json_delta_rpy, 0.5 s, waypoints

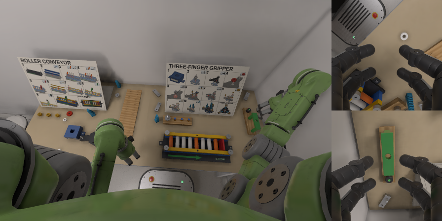R 448 -466 157, 0 0 -100, 1 100 0, 34, tips 18 -25 147, 18 25 147, -18 25 147, -18 -24 146. L 216 180 141, 1 0 -100, 69 72 0, 31, tips 18 24 146, 18 -24 146, -18 -23 146, -18 23 146. Base. Camera 92 8 793, 47 4 -88, 8 -100 0

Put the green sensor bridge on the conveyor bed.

{"right": {"position": {"x": 2.4, "y": -2.6, "z": -2.3}, "rotation": {"roll": 0.1, "pitch": 0.1, "yaw": 0.0}, "index": {"index_x": 0.0, "index_y": 0.3, "index_z": -0.5}, "middle": {"middle_x": 0.0, "middle_y": -0.4, "middle_z": -0.5}, "ring": {"ring_x": 0.0, "ring_y": 0.2, "ring_z": -0.1}}, "left": {"position": {"x": 2.3, "y": -2.4, "z": 0.0}, "rotation": {"roll": 0.1, "pitch": 0.1, "yaw": -0.1}, "thumb": {"thumb_x": 0.2, "thumb_y": -0.2, "thumb_z": 0.0}, "index": {"index_x": 0.0, "index_y": -0.1, "index_z": 0.0}, "middle": {"middle_x": 0.0, "middle_y": -0.1, "middle_z": -0.1}, "ring": {"ring_x": 0.0, "ring_y": 0.1, "ring_z": -0.1}}, "base": {"forward": 0.2, "left": -0.2, "turn_left": 0.0}}
